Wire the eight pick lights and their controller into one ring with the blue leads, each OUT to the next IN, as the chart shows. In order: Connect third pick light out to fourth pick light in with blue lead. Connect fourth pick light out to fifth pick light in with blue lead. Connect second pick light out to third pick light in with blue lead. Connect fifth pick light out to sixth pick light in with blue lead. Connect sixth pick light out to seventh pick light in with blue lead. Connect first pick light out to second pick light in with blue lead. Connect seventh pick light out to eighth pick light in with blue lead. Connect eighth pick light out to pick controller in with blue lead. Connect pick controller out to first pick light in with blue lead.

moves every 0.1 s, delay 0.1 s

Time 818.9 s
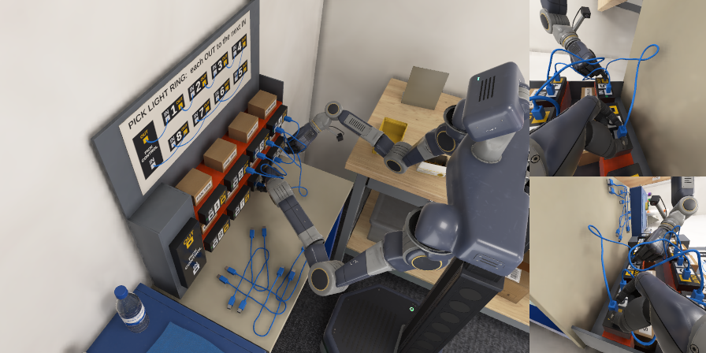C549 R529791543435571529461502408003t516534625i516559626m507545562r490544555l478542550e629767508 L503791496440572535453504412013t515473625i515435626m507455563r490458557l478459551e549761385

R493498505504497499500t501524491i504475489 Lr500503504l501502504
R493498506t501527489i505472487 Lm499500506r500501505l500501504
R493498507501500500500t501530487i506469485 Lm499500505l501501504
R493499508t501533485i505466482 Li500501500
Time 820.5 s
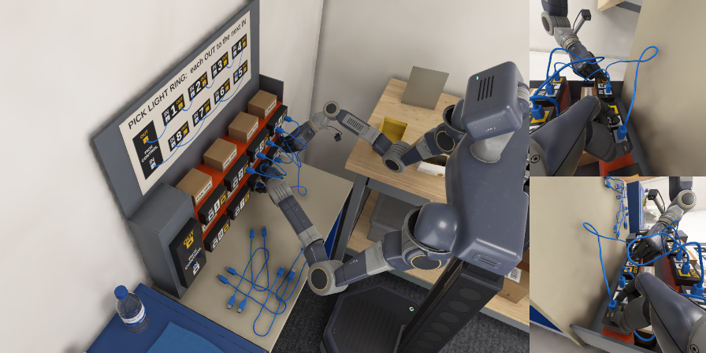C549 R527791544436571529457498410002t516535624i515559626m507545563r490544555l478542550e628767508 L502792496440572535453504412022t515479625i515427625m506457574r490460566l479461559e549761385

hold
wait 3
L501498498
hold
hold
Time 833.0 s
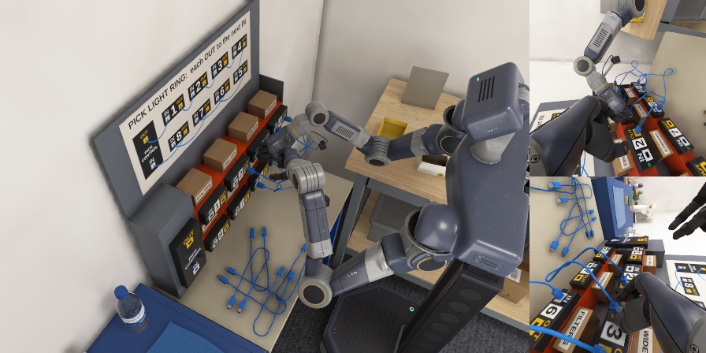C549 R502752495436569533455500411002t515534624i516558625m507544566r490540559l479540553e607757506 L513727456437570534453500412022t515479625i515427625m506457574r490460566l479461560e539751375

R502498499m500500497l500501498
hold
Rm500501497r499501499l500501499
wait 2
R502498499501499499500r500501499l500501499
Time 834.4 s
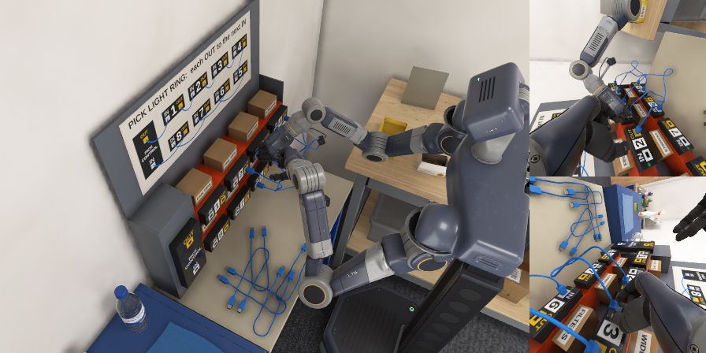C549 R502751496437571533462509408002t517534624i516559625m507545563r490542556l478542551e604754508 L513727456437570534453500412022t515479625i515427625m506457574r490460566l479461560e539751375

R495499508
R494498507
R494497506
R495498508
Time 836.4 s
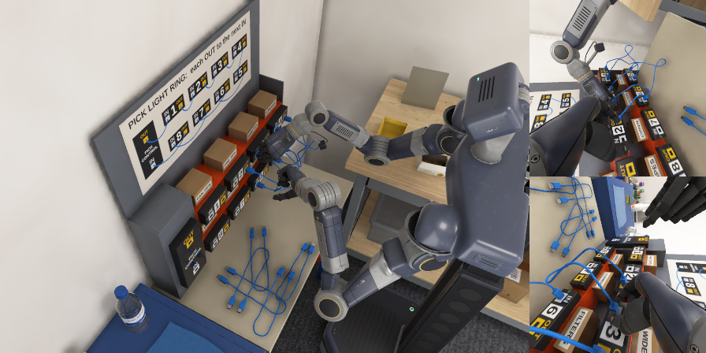C549 R502751495437570534454501411008t514531624i515562625m507545562r490543556l478542551e606757506 L515741446431570516478500402022t515479625i515427625m506457574r490460566l479461560e552763371

R516486492t501491500m500499504r500498506l500499503 L505531482500482500500
R526484487m499499508r500499504l501498506 L505531482499482500500
R536486483m499500506l500499502 L505531481499482501500
R545492486m500500506r500500502l500500502 L505531481500483501500
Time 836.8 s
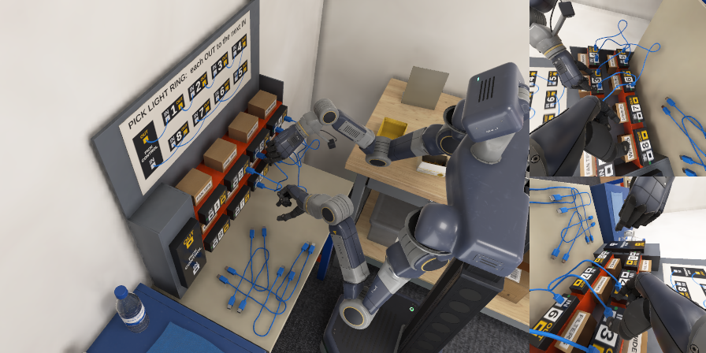C549 R511746491437570534454501411021t515522624i515572625m506544569r490541561l478540555e608758506 L516755438429571496505500400022t515479625i515427625m506457574r490460566l479461560e571774370

R550499494m500500502l500500502 L505529482500484500500
R549508508m500500502 L504522486500487500500
R546516522499500500500m500500502r500500502 L503516491499491500500
R542520530r500500502l500500502 L502509495499495500500
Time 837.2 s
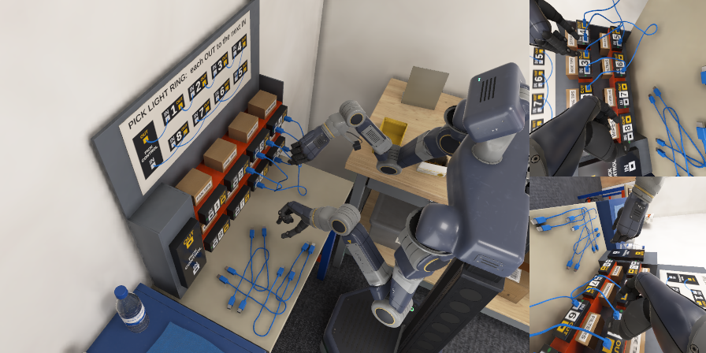C549 R531747491437570534454501411022t515521624i515573625m506544573r490541563l478540557e619766504 L518767430432571482526501404022t515479625i515427625m506457574r490460566l479461560e596780373

R540522532r500500502
R539522532r500500502l501500501
R539522532
R539522532499501499500r500499501
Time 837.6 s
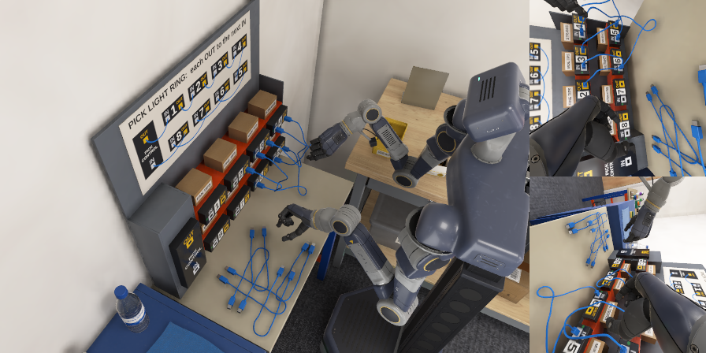C549 R549756505436570533454500411022t515521624i515573625m506544574r490541565l478540559e636774497 L518768430432570479529500404022t515479625i515427625m506457574r490460566l479461560e600780374

R538521531
R531517525
R522512518
R511506509
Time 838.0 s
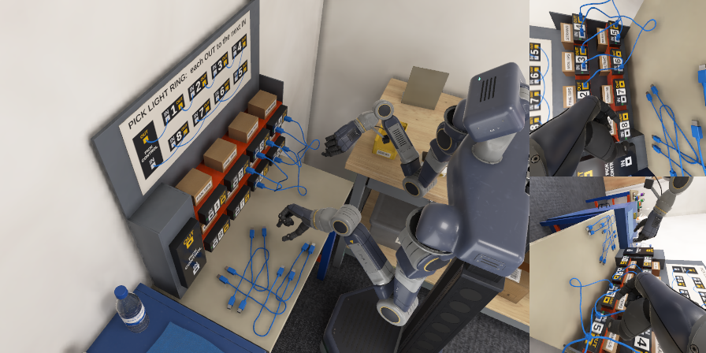C549 R563764516437570533453499412022t515521624i515573625m506544574r490540566l479540559e644778488 L518768430432570479529500404022t515479625i515427625m506457574r490460566l479461560e600780374

R503502502500500500500
hold
R501499499
B500501500
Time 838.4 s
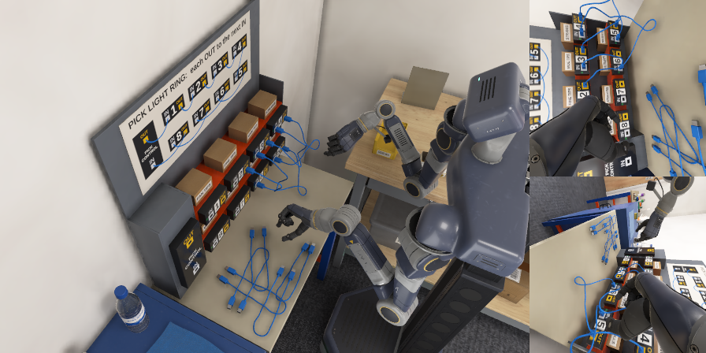C549 R565765518437570533453499412022t515521624i515573625m506544574r490540566l479540559e645778487 L518768430432570479529500404022t515479625i515427625m506457574r490460566l479461560e600780374

B500507500
B500520500
B500534500
B500546500
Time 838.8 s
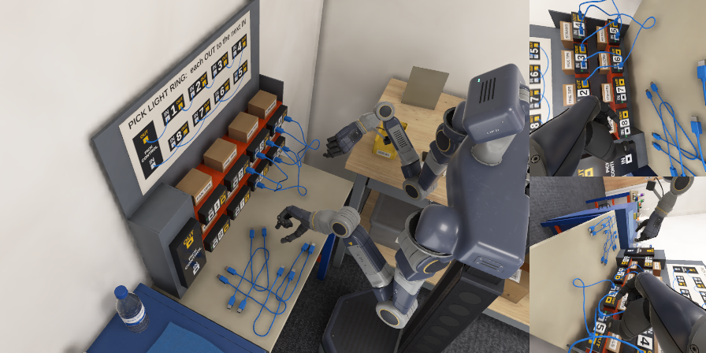C549 R563766515437570533453499412022t515521624i515573625m506544574r490540566l479540559e643778483 L517768426432570479529499404022t515479625i515427625m506457574r490460566l479461560e598780371

B500554500
B500558500
B500558500
L502499502 B500555500
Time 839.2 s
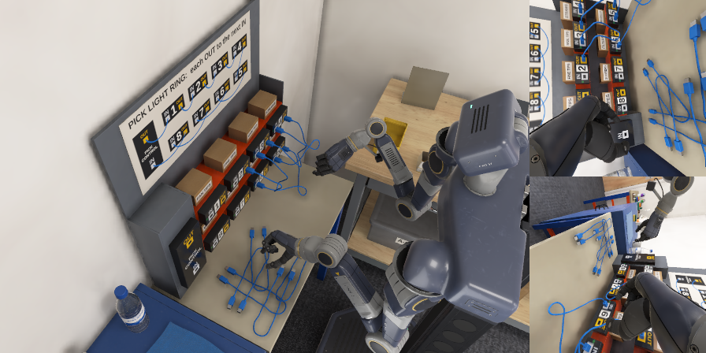C549 R551765491437570533453500412022t515521624i515573625m506544574r490540566l479540559e633778464 L504768403432571479529500404022t515479625i515427625m506457574r490460566l479461560e588780351

R502500502 B500548500
B500539500
B499526500
B499512500
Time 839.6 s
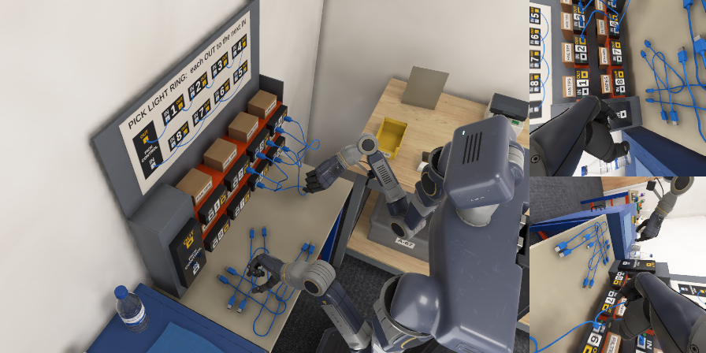C549 R541765474437570533453500412022t515521624i515573625m506544574r490540566l479540559e623778445 L495768385432571480529500404022t515479625i515427625m506457574r490460566l479461560e577780332

hold
hold
hold
hold
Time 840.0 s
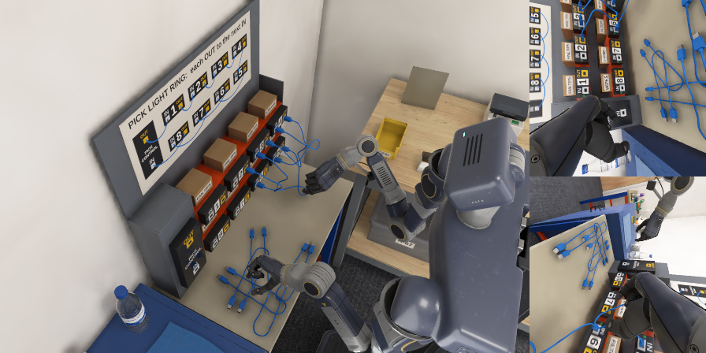C549 R542765474437570533453499412022t515521624i515573625m506544574r490540566l479540559e622778442 L495768386432570479529500404022t515479625i515427625m506457574r490460566l479461560e576780329

hold
hold
hold
hold
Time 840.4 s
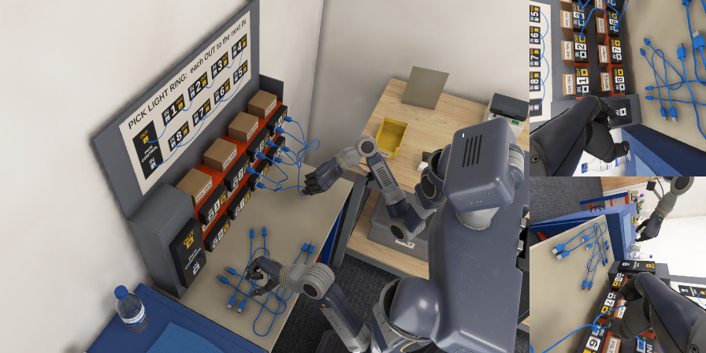C549 R541765473437570533453500412022t515521624i515573625m506544574r490540566l479540559e622778442 L495768384432570479529500404022t515479625i515427625m506457574r490460566l479461560e576780329

hold
R509493503t499501500i500497500 L499504500501496499500t500497500i500503500
R518485508t499504500i500496500 L497509501501492499500t501495499i501504499l500500499
R527478514t500504500i500496500 L496514504502489498500t502484497i502514497m500500498r500500498l500499498
